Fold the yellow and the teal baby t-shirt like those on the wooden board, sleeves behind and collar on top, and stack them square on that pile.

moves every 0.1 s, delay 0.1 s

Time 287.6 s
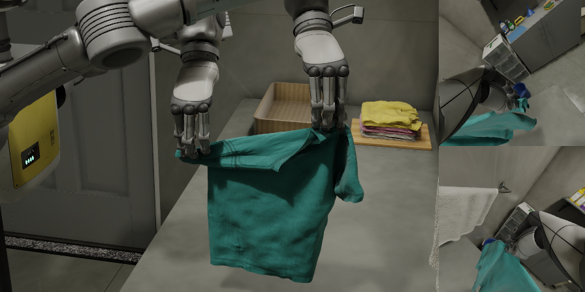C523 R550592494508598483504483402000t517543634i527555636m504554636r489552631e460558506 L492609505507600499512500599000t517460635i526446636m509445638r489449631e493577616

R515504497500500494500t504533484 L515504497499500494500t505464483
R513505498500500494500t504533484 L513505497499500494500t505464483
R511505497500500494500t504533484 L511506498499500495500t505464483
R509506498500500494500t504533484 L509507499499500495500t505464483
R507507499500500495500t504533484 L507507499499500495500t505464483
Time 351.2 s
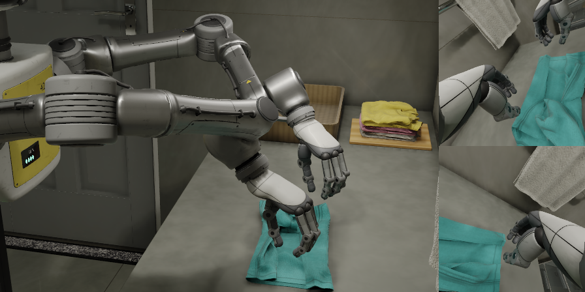C523 R535659514505600497586494450031t515527634i525574635m507574635r488574631e452578470 L555657569507599491441511580031t515473634i525426635m507426635r488426632e495597672

R499496498500505501500 L495497508500505501500
R499497499500503500500 L496498504
L498499501500501500500
hold
L499499500
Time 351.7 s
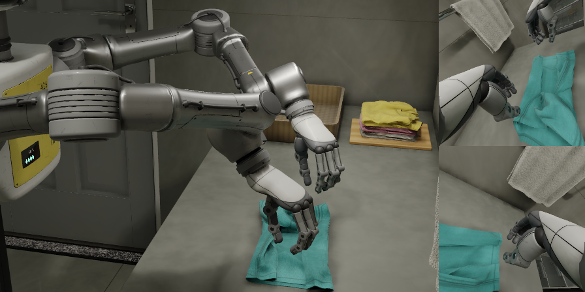C523 R535657514505600497583495444031t515527634i525574635m507574635r488574631e453577471 L554656572506599491446511583031t515473634i525426635m507426635r488426632e495596674

hold
R499500501500502500500 L498499502500502500500
R500500502500505500500 L497499504500504500500
R500500503500508500500 L495500506500506500500
R500500505500511500500 L494501507500508500500
R501501505500513500500 L494502509499510500500
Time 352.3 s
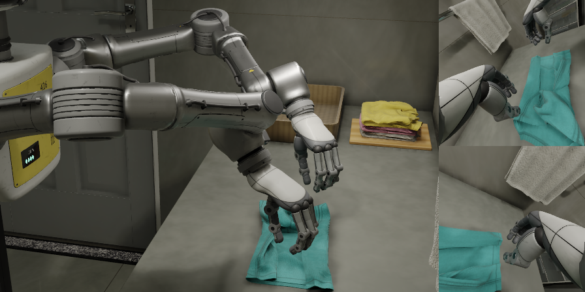C523 R535658514504600497579495439031t515527634i525574635m507574635r488574631e454577473 L553656573506599491450511586031t515473634i525426635m507426635r488426632e494596676

R501503506500515501500 L494503510499511500500
R501505505500516501500 L493505510499511500500
R500506505500516500500 L493505508500512500500
R500507504500515500500 L494506508500512500500e501508500
R500507504500515500500 L495507507499512500500e501511500
